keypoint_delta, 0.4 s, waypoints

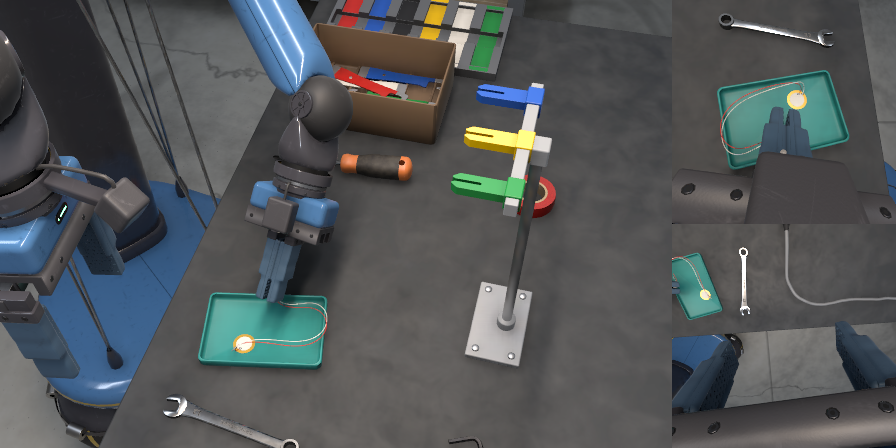R -231 559 373, 9 99 -12, -15 -10 -98, 94. L -120 838 581, -30 71 -64, -90 0 43, 4. Camera 903, -4 78 63, 100 5 0

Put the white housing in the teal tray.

R501501499 L462531475503501498495501502
